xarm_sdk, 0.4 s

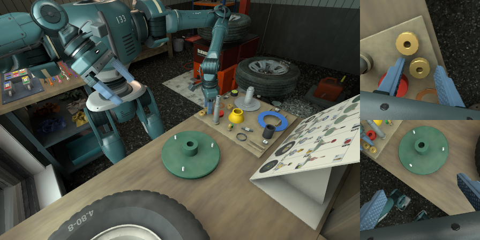R 328 -50 291, 33 43 -84, 78 -63 -1, 110. L 308 311 30, 0 0 -100, -87 49 0, 46. Base. Camera 767 -158 526, -63 41 -66, 59 80 -6
right.set_servo_cartesian([327.5, -50.4, 291.1, -179.2, -32.7, 50.5])
right.set_gripper_position(850)
left.set_servo_cartesian([307.9, 310.8, 30.1, -179.9, -0.2, -119.2])
left.set_gripper_position(359)
base.move(0.0, 0.0, 0.0)

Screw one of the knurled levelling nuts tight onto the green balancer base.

right.set_servo_cartesian([327.8, -50.6, 291.3, -179.2, -32.7, 50.5])
left.set_servo_cartesian([307.9, 310.8, 30.2, -179.9, -0.2, -119.2])
left.set_gripper_position(197)
base.move(-0.2, 0.1, 0.0)
